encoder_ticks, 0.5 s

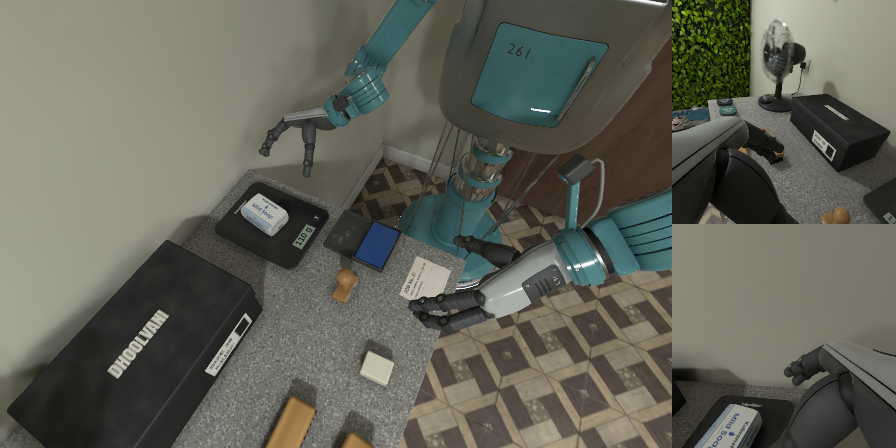R joints 16 30 -14 120 -21 -97 123, 505 -395 994, 75 -8 -65, -11 -99 0, 96, tips 15 -13 123, 21 106 124, 4 106 126. L joints 88 15 -80 53 100 -41 38, 664 -21 1103, -14 -72 -68, -99 14 5, 96, tips 15 12 123, 21 -106 124, 4 -106 125. Torso joints 354. Camera 888 -46 1512, -47 -28 -84, -48 88 -3
2227,2388,1891,3414,1804,943,3452,96,15,-13,123,21,106,124,4,106,126,3053,2218,1143,2653,3185,1581,2478,96,15,12,123,21,-106,124,4,-106,125,354

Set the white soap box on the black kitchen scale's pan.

done
